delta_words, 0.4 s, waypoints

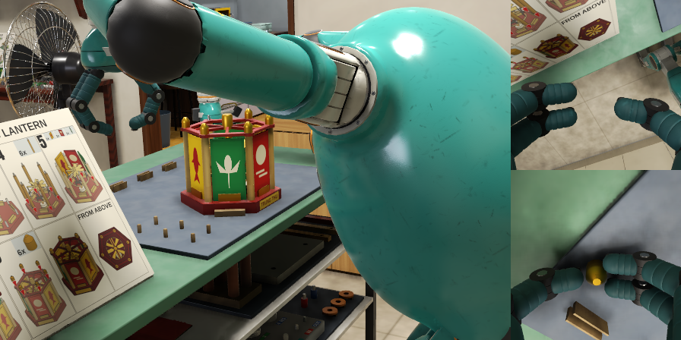R -127 432 1769, 1 100 -4, 30 -4 -95, 16, tips 0 -19 130, 12 14 130, -12 14 131. L -199 195 974, -1 100 0, 85 1 53, 29, tips 0 24 130, 12 -23 131, -12 -23 131. Base. Camera 445, -1 26 97, 100 4 0

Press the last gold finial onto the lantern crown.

R up 1 close 11t500504500i500496500m500492500 L away 1t500501500i500500500m500499500
